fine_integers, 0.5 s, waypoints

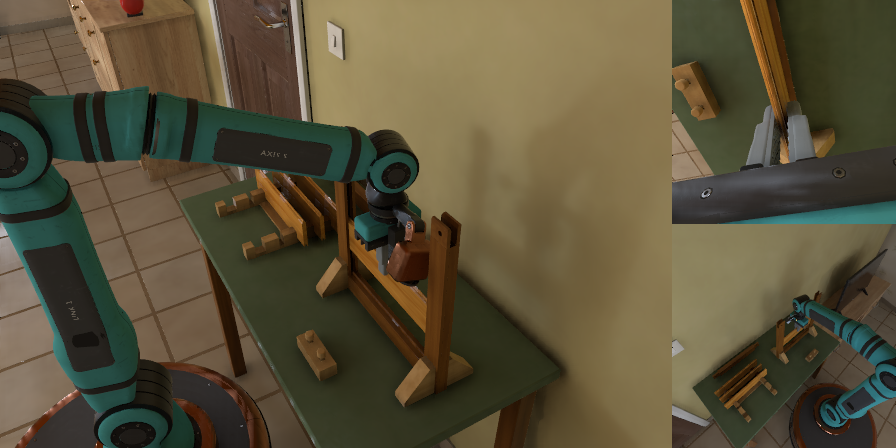R 568 90 866, 0 1 -100, 91 42 0, 9. Base. Camera 464 -731 1585, 1 80 -60, 100 -6 -5
56778,9022,86645,-16959,-26410,-83,917,0,0,0

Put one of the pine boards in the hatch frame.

56701,8978,79991,-16978,-26424,-81,0,-1,0,0
